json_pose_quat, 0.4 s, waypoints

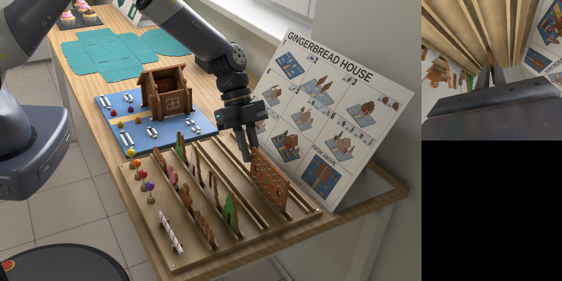R 618 58 68, 29 -50 -82, 86 51 -1, 14. Base. Camera 578 -691 620, -6 82 -57, 100 8 1
{"arm": {"position": [0.618, 0.058, 0.068], "rotation": [0.261, 0.468, 0.830, -0.152], "gripper": 0.014}, "base": [0.000, 0.000, 0.000]}

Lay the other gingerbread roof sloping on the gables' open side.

{"arm": {"position": [0.621, 0.055, 0.062], "rotation": [0.262, 0.468, 0.830, -0.151]}}
